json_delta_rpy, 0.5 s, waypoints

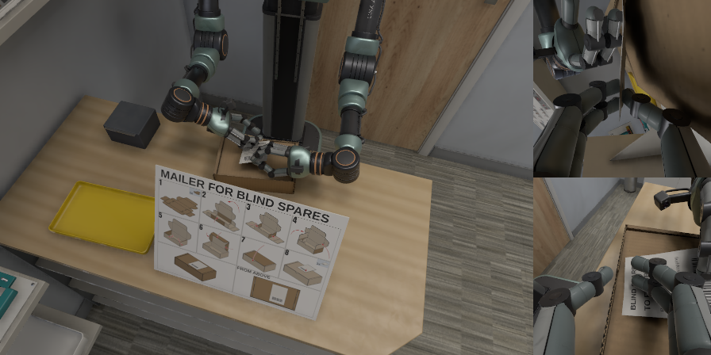R 456 -20 94, -16 84 -52, 96 24 10, 20, tips 0 -19 145, 12 18 146, -12 18 147. L 550 5 110, -4 -98 -21, 42 17 -89, 0, tips 0 7 145, 12 -7 146, -12 -6 146. Base. Camera 1099 123 905, -53 -9 -84, -19 98 1

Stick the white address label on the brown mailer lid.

{"right": {"position": {"x": 0.6, "y": 0.6, "z": -13.2}, "rotation": {"roll": 0.0, "pitch": 1.3, "yaw": -0.2}, "grip": 0.15, "thumb": {"thumb_x": 0.0, "thumb_y": -0.5, "thumb_z": 0.0}, "middle": {"middle_x": 0.0, "middle_y": -0.7, "middle_z": -0.2}}, "left": {"position": {"x": 0.4, "y": -0.4, "z": 0.0}, "rotation": {"roll": 0.1, "pitch": 0.3, "yaw": 0.0}, "thumb": {"thumb_x": 0.0, "thumb_y": -8.5, "thumb_z": -4.0}, "index": {"index_x": 0.0, "index_y": 5.2, "index_z": -2.1}, "middle": {"middle_x": 0.0, "middle_y": 8.9, "middle_z": -4.0}}}
